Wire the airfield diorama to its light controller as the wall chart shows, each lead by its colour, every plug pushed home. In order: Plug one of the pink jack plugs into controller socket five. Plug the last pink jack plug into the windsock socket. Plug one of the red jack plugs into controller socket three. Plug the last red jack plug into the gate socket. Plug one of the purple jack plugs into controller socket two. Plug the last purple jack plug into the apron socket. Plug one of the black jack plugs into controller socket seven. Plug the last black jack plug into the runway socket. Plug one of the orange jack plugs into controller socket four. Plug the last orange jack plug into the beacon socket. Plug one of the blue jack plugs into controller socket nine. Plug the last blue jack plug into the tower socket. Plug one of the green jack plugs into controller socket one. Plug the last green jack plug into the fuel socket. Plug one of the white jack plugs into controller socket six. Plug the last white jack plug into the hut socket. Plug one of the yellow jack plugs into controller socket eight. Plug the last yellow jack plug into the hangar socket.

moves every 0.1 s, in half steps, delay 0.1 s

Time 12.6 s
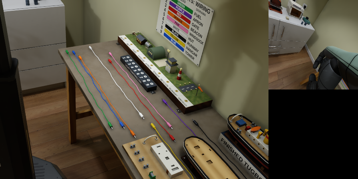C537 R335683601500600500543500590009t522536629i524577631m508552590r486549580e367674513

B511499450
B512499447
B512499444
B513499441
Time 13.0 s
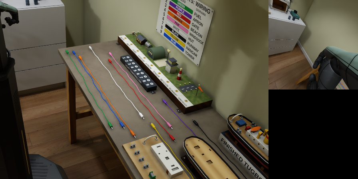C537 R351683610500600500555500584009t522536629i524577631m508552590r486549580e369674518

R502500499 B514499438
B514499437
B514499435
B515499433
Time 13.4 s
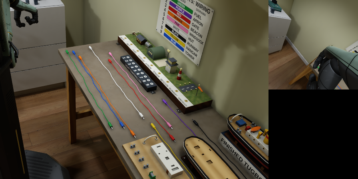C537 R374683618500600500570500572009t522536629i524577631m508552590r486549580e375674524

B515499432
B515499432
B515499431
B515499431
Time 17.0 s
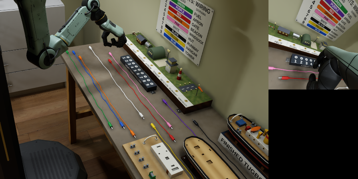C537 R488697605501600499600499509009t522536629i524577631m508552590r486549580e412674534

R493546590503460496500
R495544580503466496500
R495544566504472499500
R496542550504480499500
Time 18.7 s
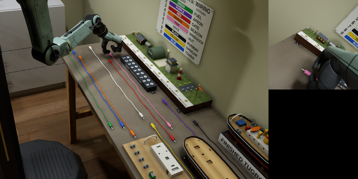C537 R485723634503600502589497546009t522536629i524577631m508552590r486549580e415673540

R500520502
R498512500
hold
hold
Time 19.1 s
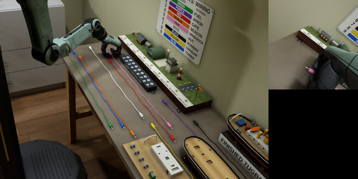C537 R484727634504600502589496546009t522537628i524577631m508552590r486549580e415673540

R500506500i499500500
hold
Rt500501500i500498500
Rt500504500i500495500
hold
Ri500496501
Ri500496501
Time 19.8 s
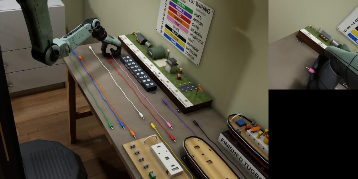C537 R484727635504600502589496546004t522539628i524573630m508552590r486549580e415673540

Ri500496501
Rt500502500i500495500
Rt500503500i500495500
Rt501502499i501498499m500500499r500500499
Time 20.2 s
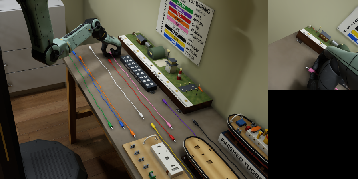C537 R485727635504600503589496546000t522541628i524568630m508552590r486549580e415673540

Rt502509496i502492496m500500497r500500497
Rt502515492i503487492m500499496r500500496
Rt502516492i502485491m500500496
Rt502516492i502484491m500500496r500500497
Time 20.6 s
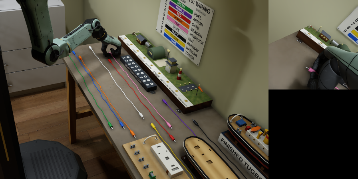C537 R485728635504600502589496546000t522543627i526567630m508552587r486549577e415673540

R500498498t503516493m500500496r500500497
R500490498m500500496r500500497
R500480500m500500496r500501497
R500470500m500500496r500501497
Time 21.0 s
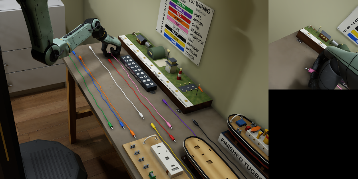C537 R485727634504600502589496546000t521544627i525566630m508552582r486549574e415673540

R500452498498498500500
R505434495496496497500m500501497r500501497
R512418488491494494500
R520408479483490491500
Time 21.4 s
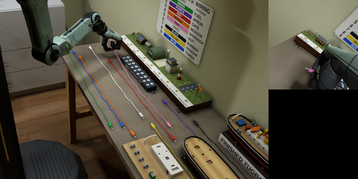C537 R485716634505600501588495548000t521544627i525567630m508552578r486550570e415673541

R534412467476486484500m500501499r500501498
R546426455471482479500
R556448442466478474500
R563468436463476467500
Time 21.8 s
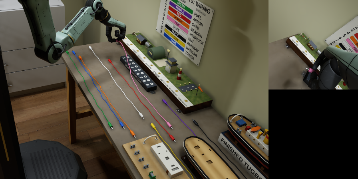C537 R492698626517598486582494557000t521544627i525567630m508554576r486551568e418673544

R564484432465478466500
R564492432467478464500
R557500440473480467500
R547504449478484472500
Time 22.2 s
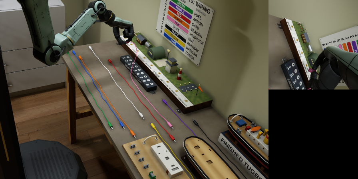C537 R508692610544584468568492573000t521544627i525567630m508554576r486551567e416673539

R532512465485488479500
R519520481492492487500
R508520491
R503516496
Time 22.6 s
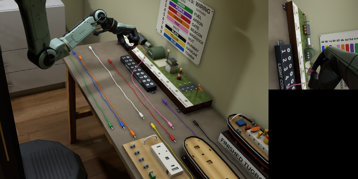C537 R516695602560571463559491580000t521544627i525567630m508554576r486551567e412674533

R500510498500500498500
R500502500
hold
Rt505516492
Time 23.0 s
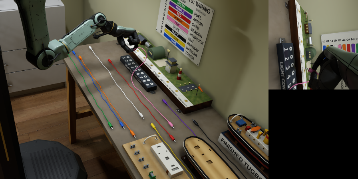C537 R517696601561571464559491580000t521544627i525567630m508554576r486551567e411674532

R502502498498500498500
R507504493493500491500
R514506486487498484500
R524512478480498472500
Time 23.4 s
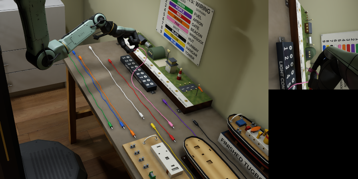C537 R517696601563568462559491580000t522544627i525567630m508554576r486551567e411674532

R529518472476498464500
R527524474476496464500
R526528476477496468500
R524532478481498470500
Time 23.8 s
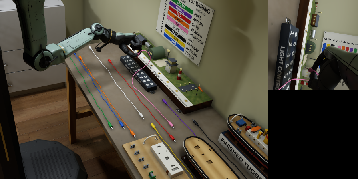C537 R524699595577544454555491583000t522544627i525567630m508554576r486551567e409674529

R517536483486498477500
R510536489488498484500
R505528495
R502518498498498498500
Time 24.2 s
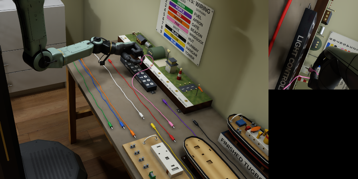C537 R528706591584524450553492585000t522544627i525567630m508554576r486551567e409674529

hold
R500502500500500500500
hold
hold
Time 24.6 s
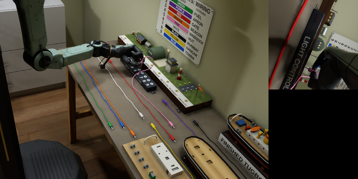C537 R529708591584522451552492585000t522544627i525567630m508554576r486551567e409674530

hold
hold
R498504498502500498500
R498508498
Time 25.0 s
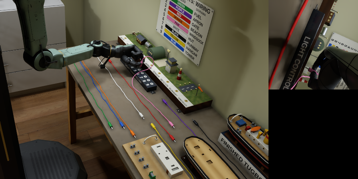C537 R529708591584523451552491585000t522544627i525567630m508554576r486551567e409674530

R498510500502500498500
R500510500
R500510500
R500508500
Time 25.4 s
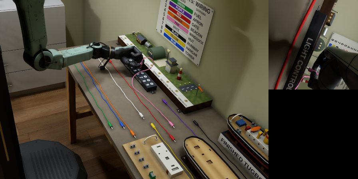C537 R528710591584522451552489585000t522544627i525567630m508554576r486551567e409674530

R502506500
R502504500
R498504500502500502500
R492504499
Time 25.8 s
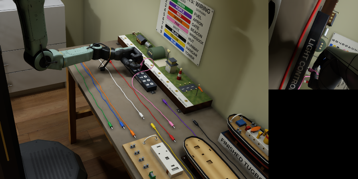C537 R528711591584523451552489585000t522544627i525567630m508554576r486551567e410674530

R492504501502500502500
R495504505501500504500
R495506507501500506500
R493506505503500507500
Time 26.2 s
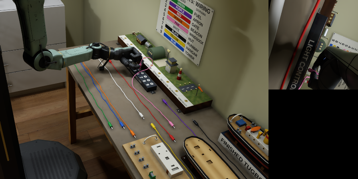C537 R527712591584525452552490585000t521543628i525567630m508554576r486551567e409674530

R493504503503500505500
R496504501
hold
hold
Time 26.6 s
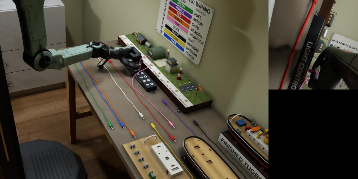C537 R527712591583528452552490585000t521543628i525566630m508554576r486551567e409674529

hold
R498506500502498502500
R498510500505498507500
R496512499507500509500
R496510501505500509500
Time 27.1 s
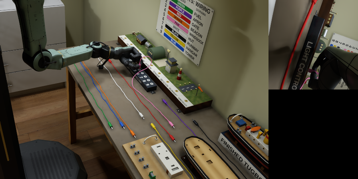C537 R527713591583531453552489585000t521543628i525566630m508554576r486551567e409674529

R496512499503498507500
R496514497501498504500
R499514496
R503514496
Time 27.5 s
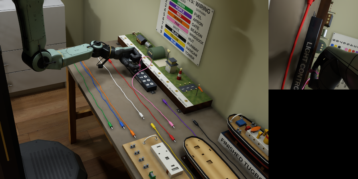C537 R526714591582535455552489585000t521544628i525567630m508554576r486551567e408674529

R502516498
R500516500
R498516502
R496518501t507516492
